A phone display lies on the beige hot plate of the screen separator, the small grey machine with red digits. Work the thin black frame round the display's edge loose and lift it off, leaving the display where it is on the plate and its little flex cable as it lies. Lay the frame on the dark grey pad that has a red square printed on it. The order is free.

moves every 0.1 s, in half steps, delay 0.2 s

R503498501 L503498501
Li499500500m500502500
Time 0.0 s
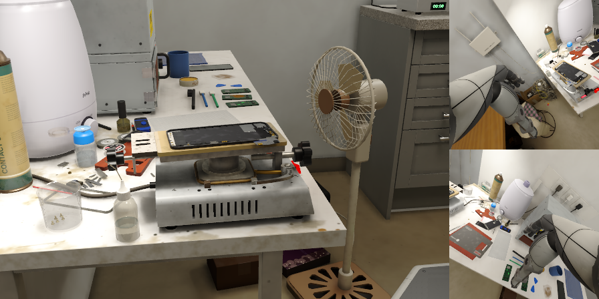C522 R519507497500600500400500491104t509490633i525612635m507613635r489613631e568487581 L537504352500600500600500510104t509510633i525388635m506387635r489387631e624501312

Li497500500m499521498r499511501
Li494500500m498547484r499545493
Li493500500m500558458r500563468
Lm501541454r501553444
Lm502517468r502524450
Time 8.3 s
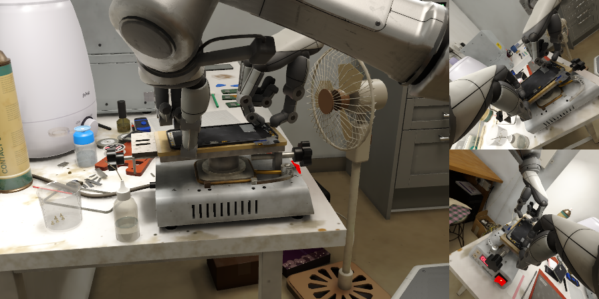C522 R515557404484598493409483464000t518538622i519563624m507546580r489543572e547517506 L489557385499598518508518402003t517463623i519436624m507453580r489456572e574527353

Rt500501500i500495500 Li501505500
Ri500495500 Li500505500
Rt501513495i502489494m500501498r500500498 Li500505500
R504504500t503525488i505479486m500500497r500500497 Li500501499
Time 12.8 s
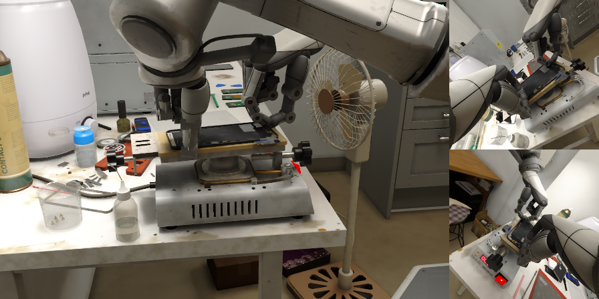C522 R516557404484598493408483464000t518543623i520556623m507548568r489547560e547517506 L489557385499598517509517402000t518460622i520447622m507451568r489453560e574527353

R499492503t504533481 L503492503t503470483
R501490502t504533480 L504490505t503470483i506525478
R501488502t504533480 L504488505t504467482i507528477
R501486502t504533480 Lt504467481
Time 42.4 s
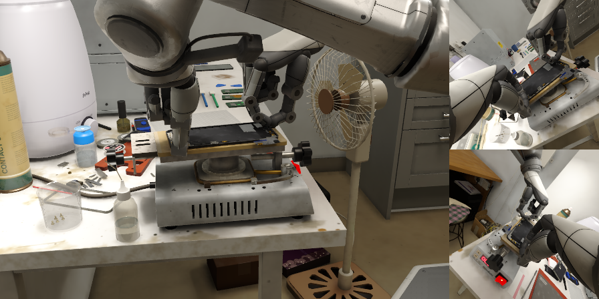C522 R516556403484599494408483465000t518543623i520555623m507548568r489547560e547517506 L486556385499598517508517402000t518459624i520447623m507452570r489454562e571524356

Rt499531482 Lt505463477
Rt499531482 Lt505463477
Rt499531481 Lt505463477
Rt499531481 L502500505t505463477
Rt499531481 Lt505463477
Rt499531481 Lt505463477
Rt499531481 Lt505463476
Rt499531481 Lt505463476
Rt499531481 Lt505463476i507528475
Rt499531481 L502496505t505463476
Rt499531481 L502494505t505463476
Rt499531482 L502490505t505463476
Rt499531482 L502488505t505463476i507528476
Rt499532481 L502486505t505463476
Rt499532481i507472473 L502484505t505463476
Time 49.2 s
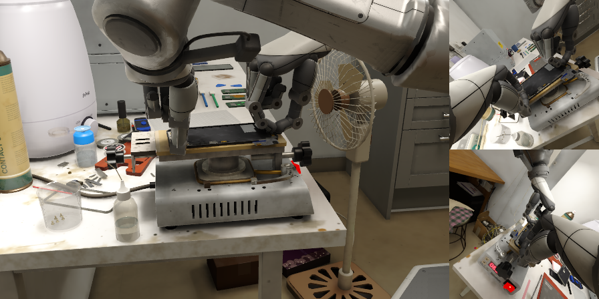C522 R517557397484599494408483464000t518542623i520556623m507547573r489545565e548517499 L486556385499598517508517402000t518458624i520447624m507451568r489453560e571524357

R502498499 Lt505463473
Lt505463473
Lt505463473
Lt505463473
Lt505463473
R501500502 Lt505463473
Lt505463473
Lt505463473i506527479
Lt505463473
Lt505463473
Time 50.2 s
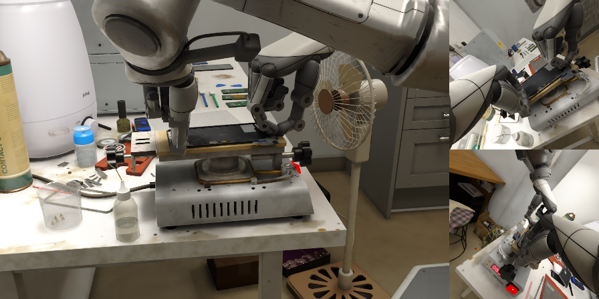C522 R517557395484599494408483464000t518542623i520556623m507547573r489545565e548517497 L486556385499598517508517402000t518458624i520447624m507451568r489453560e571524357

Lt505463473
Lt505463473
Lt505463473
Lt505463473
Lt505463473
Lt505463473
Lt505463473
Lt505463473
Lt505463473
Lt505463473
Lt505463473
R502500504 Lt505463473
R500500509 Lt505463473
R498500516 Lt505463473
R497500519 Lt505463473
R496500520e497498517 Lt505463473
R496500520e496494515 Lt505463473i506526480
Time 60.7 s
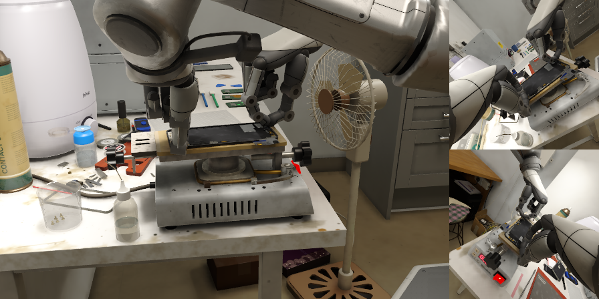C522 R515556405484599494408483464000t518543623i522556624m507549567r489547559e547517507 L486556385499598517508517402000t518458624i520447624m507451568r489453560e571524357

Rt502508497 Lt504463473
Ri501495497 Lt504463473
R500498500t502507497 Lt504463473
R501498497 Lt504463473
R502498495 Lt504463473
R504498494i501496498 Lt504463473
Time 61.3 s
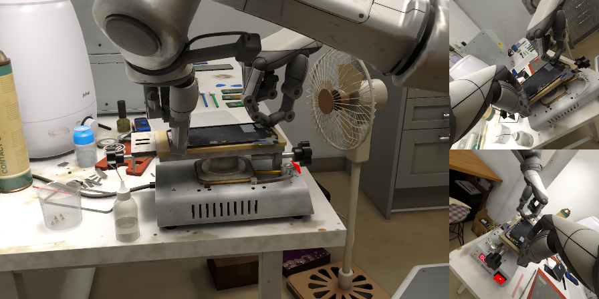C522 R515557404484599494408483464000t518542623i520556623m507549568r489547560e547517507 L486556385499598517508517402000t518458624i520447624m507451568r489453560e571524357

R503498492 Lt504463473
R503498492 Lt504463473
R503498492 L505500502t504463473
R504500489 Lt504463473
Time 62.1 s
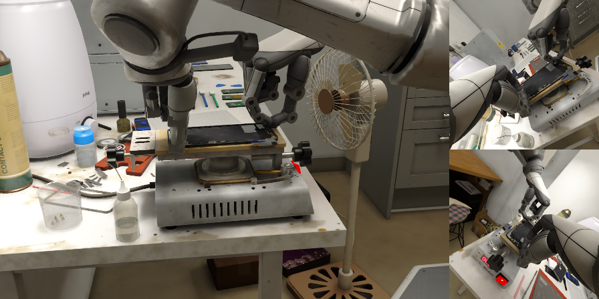C522 R516556403484599494408483464000t518541623i520555623m507549568r489547560e547517505 L486556386499598517508517402000t518458624i520447625m507451568r489453560e570524357

R504498489 Lt504463473
R503498492 Lt504463473
R503498492 L505500502t504463473
R503498492 Lt504463473
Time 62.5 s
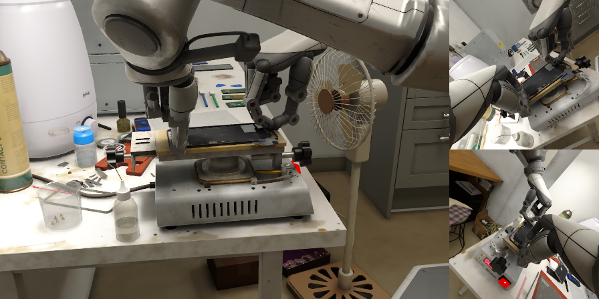C522 R516557401484599494408483464000t518542623i520556623m507549568r489547560e547517503 L486556385499598517508518402000t518458624i520447625m507451568r489453560e571524357

L506500499t504463473
Lt504463473
Lt504463473
Lt504463473
L507500501t504463473
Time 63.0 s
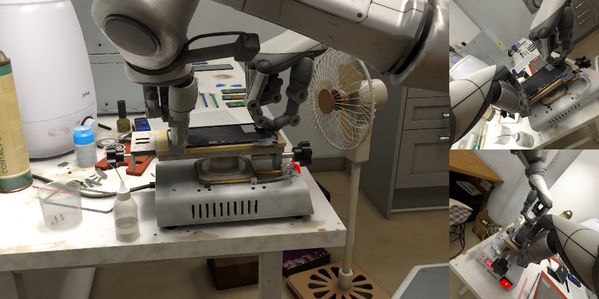C522 R516557400484599494408483464000t518542623i520556623m507549568r489547560e547517502 L486556385499598517508517402000t518458624i520447625m507451568r489453560e571524357

Lt504463473
Lt504463473
Lt504463473
Lt504463473
Lt504463473
Lt504463473i506527479
Lt504463473
Lt504463473
Lt504463473
R502498495 Lt504463473
R503498492 Lt504463473
R503498492 Lt504463473
R503498492 Lt504463473
R503498492 Lt504463473
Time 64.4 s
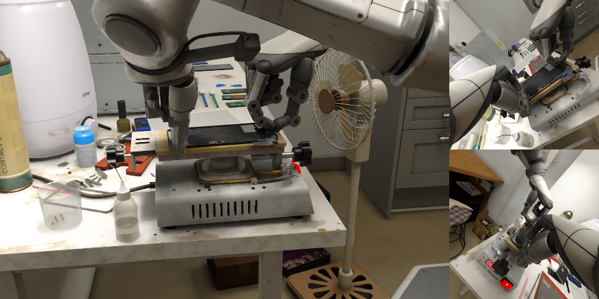C522 R517557399484599494408483464000t518542623i520556623m507549568r489547560e548517501 L486556385499598517508517402000t518458624i520447625m507451568r489453560e571524357

R505498491 Lt504463473
R505498491 Lt504463473
R505498491 Lt504463473
R505498491 Lt504463473
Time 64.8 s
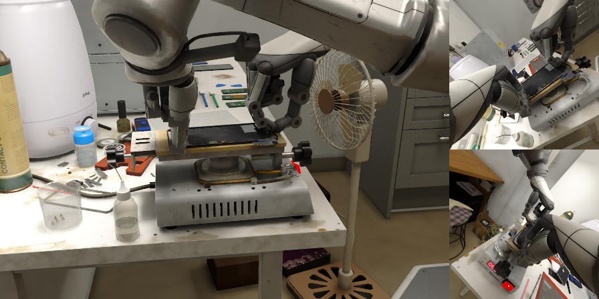C522 R517557398484599494408483464000t518542623i520556623m507549568r489547560e548517500 L486556385499598517508517402000t518458624i520447625m507451568r489453560e571524357

R505498491 Lt504463473
R505498491 Lt504463473
R505498491 Lt504463473
R503498492 Lt504463473
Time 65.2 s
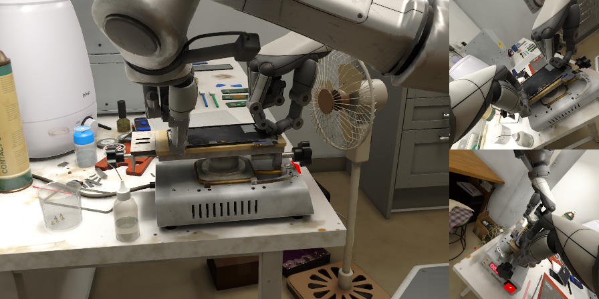C522 R517557396484599494408483464000t518542623i520556623m507549568r489547560e548517498 L486556385499598517508517402000t518458624i520447625m507451568r489453560e571524357

R504498494 Lt504463473
Lt504463473
R503498497 Lt504463473
Lt504463473
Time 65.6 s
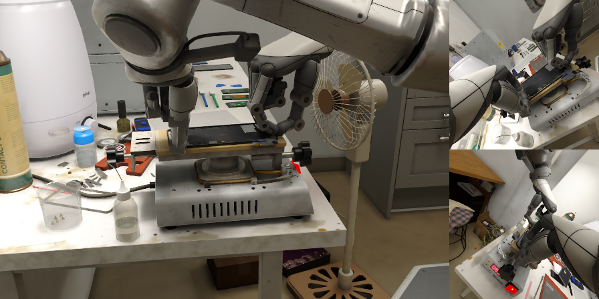C522 R517557395484599494408483464000t518542623i520556623m507549568r489547560e549517497 L486556385499598517508517402000t518458624i520447625m507451568r489453560e571524357

Lt504463473
Lt504463473
Lt504463473
Lt504463473
Lt504463473
Lt504463473
Lt504463473
Lt504463473
Lt504463473
Lt504463473
Lt504463473
R503498501 Lt504463473
R502498504e499498507 Lt504463473
R501498506t502507498e498496505 L505500502t504463473
R501498508 Lt504463473
R500498509 Lt504463473
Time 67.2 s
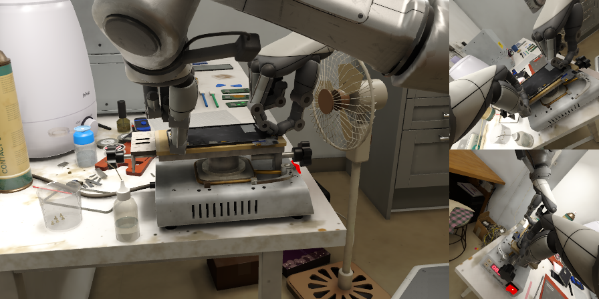C522 R517557395484599494408483464000t518542623i520556623m507549568r489547560e548517497 L486556385499598517508517402000t518458624i520447625m507451568r489453560e571524356

R500498509t502507498i501494497 Lt504463473
R499498512 L503500503t504463473
R497498512 Lt504463473
R497500512 Lt504463473
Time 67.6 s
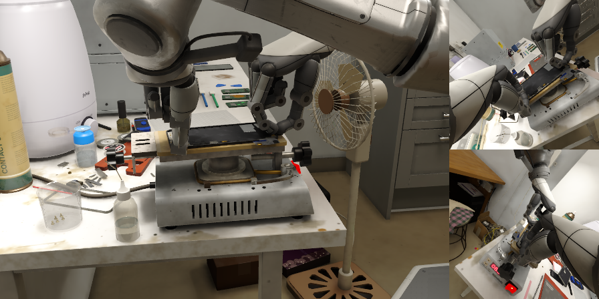C522 R517556396484599494408483464000t518543623i520556623m507549568r489547560e548517498 L486556385499598517508517402000t518458624i520447625m507451568r489453560e571524356

R499500512 L502500505t504463473
R499500512 Lt504463473
R497500512 Lt504463473
R497500512 Lt504463473
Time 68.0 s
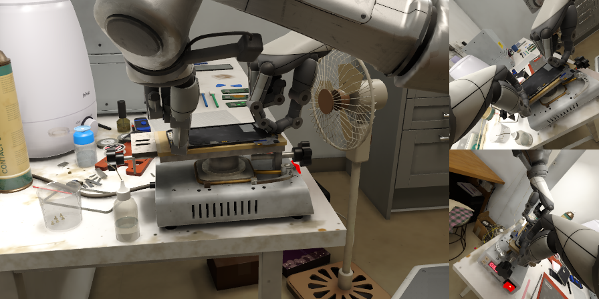C522 R517556398484599494408483464000t518543623i520556623m507549568r489547560e548517500 L486556385499598517509517402000t518458624i520447625m507451568r489453560e571524356

R498500514 Lt504463473
R498500514 Lt504463473
R497500512 Lt504463473
R497500512 Lt504463473
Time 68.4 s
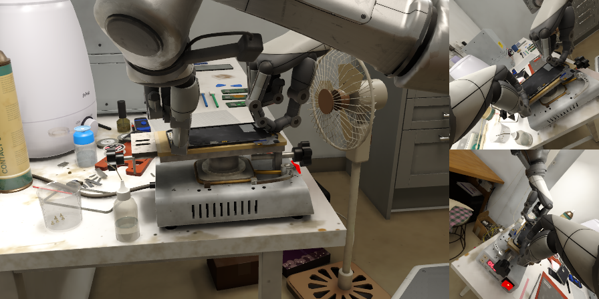C522 R517556399484599494408483464000t518543623i520556623m507549568r489547560e547517502 L486556385499598517509517402000t518458624i520447625m507451568r489453560e571524356

R497500512 Lt504463473
R497500512 Lt504463473
R497500512 Lt504463473
R497500512 Lt504463473
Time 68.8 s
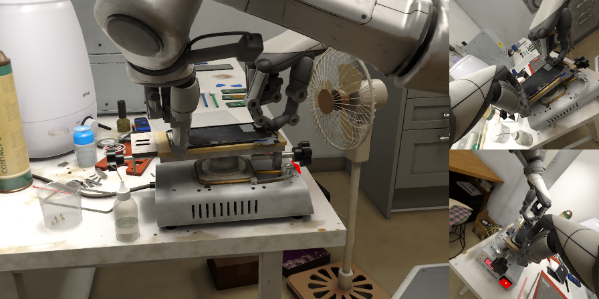C522 R516556401484599494408483464000t518543623i520556623m507549568r489547560e547517503 L487556385499598517509517402000t518458624i520447625m507451568r489453560e571524356

R497500512 Lt504463473
R497500512 Lt504463473
R498500514 Lt504463473
R498500514 Lt504463473
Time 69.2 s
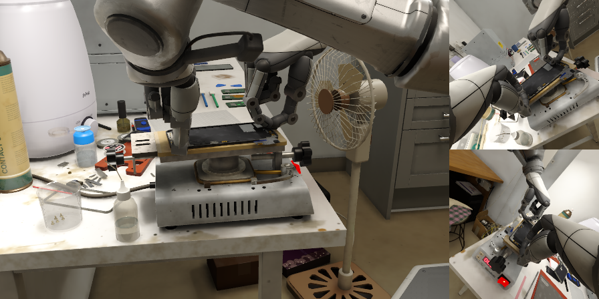C522 R516556402484599494408483464000t518543623i520556623m507549568r489547560e547518504 L487556385499598517509517402000t518458624i520447625m507451568r489453560e571524356

R497500512 Lt504463473
R499500512 Lt504463473
R499500512 Lt504463473
L501500508t504463473
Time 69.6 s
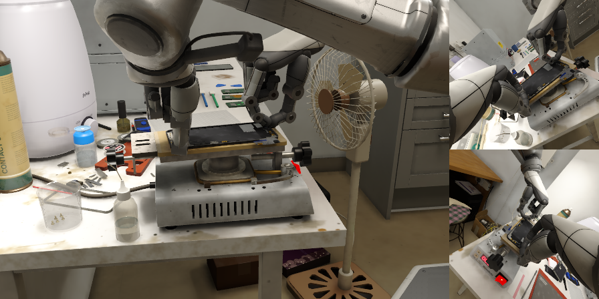C522 R516556404484599494408483464000t518543623i520556623m507549568r489547560e547518506 L487556385499598517509517402000t518458624i520447625m507451568r489453560e571524356

Lt504463473
Lt504463473
Lt504463473
R502498504 L502500505t504463473
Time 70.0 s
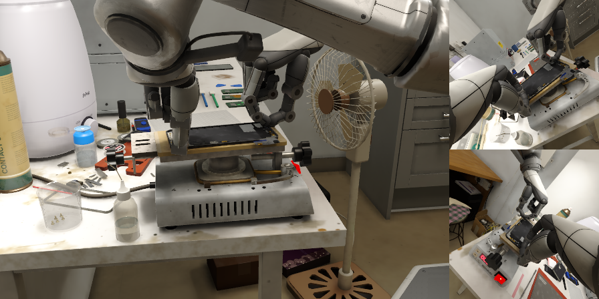C522 R516556404484599494408483464000t518543623i520557624m507549568r489547560e547518507 L486556385499598517509517402000t518458624i520447625m507451568r489453560e571524356

Lt504463473
Lt504463473
Lt504463473
Rt501504498i500496497 L502500505t504463473
Rt500501499i500498499 Lt504463473
Rt500499500i500501500 Lt504463473
Rt500498500i500502500m500500502r500499502 Lt504463473
Rt500498500i500503500m500499503r500499503 L504500505t504463473
Rt499495499i499506500m500499506r500499506 Lt504463473
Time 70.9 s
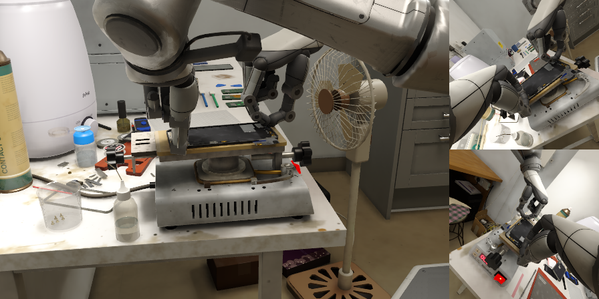C522 R516556405484599494408483464000t518543623i520557623m507549568r489547560e547518507 L486556385499598517508517402000t518458624i520447625m507451568r489453560e571524357

Rt499493499i499508500m499500506r500499506 Lt504463473
Rm499500507r500499506 Lt504463473
Rm500500502r500498504 Lt504463473
Rm500500502r500499503 Lt504463473
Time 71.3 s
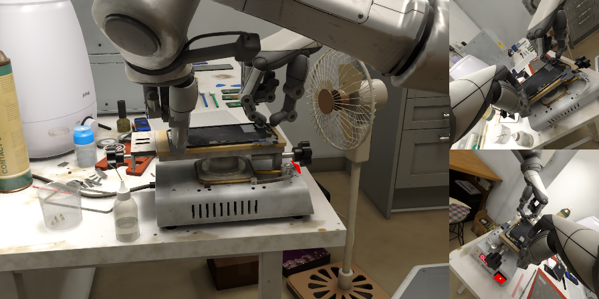C522 R516557405484599494408483464002t518538622i519563623m507548574r489545566e547518507 L486556385499598517508517402000t518458624i520447625m507451568r489453560e571524357

Rm500500502 Lt504463473
Rr500500501 Lt504463473
Rm500500502 Lt504463473
Lt504463473
Rm500499501 Lt504463473
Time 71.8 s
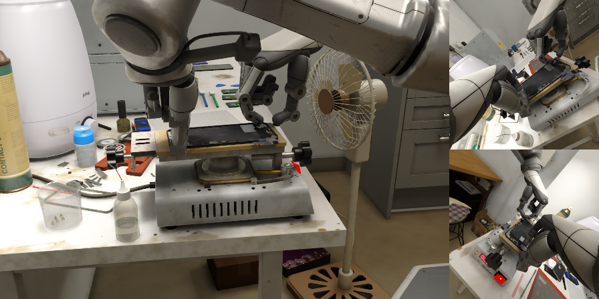C522 R516556404484599494408483464006t517535622i519567623m507548579r489543571e547518507 L486556385499598517508517402000t518458624i520447625m507451568r489453560e571524356

Rm500499501 Lt504463473
R500492504 Lt504463473
R498488505 Lt504463473
R493488508 Lt504463473
R487492510 Lt504463473
R483494512 Lt504463473
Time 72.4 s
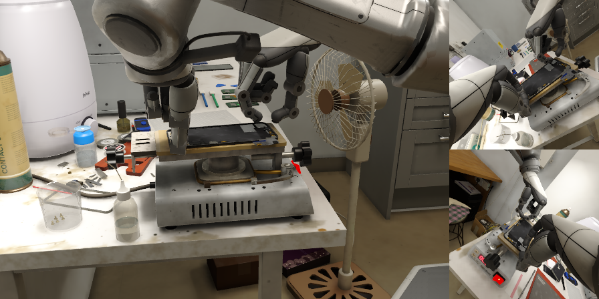C522 R515555405484599494408483464006t517535622i519567623m507547580r489543571e547517507 L486556385499598517508517402000t518458624i520447625m507451568r489453560e571524357

R483496512 Lt504463473
Lt504463473
Lt504463473
Lt504463473
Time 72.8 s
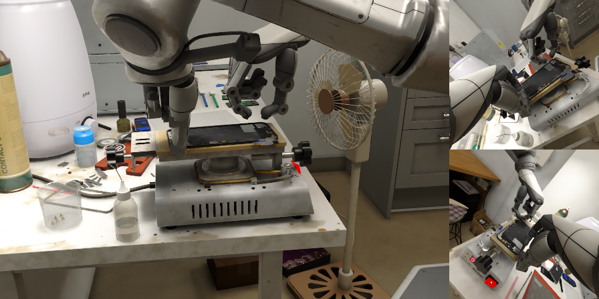C522 R511555407484599494408483464006t517535622i519567623m507547580r489543571e546517509 L486556385499598517508517402000t518458624i520447625m507451568r489453560e571524357

Lt504463473
R501498502t500501500i500499500 Lt504463473
Rt501504500i500496500 Lt504463473
Lt504463473
Rt500504500i500496500 Lt504463473
Rt501504500i501495500 Lt504463473
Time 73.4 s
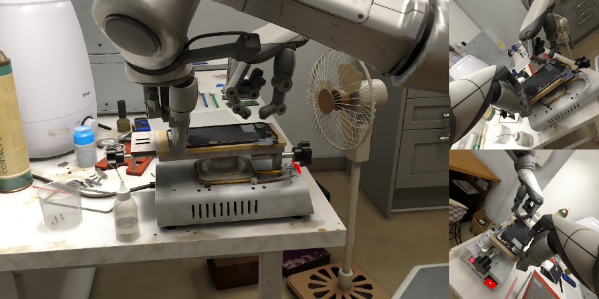C522 R511555407484599494408483464003t517537622i519565624m507547580r489543571e546517509 L486556385499598517508517402000t518458624i520447625m507451568r489453560e571524357

Rt501504500 Lt504463473
Rt501504500i501495500 Lt504463473
Rt500504500i500495500 Lt504463473
Rt501504501 Lt504463473
